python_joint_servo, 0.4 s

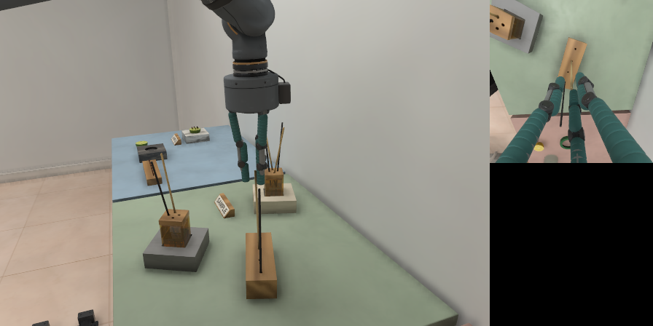R joints -11 -19 61 60 -20 68 61, 643 269 221, 2 -1 -100, 75 66 1, 24. Torso joints 972. Camera 418 -362 505, 29 89 -36, 95 -32 -3
arm.servo_j([-0.188, -0.336, 1.072, 1.039, -0.353, 1.192, 1.059])
arm.gripper.move(0.024)
torso.move(0.972)

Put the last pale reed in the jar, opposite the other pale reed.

arm.servo_j([-0.180, -0.342, 1.121, 1.051, -0.329, 1.115, 1.084])
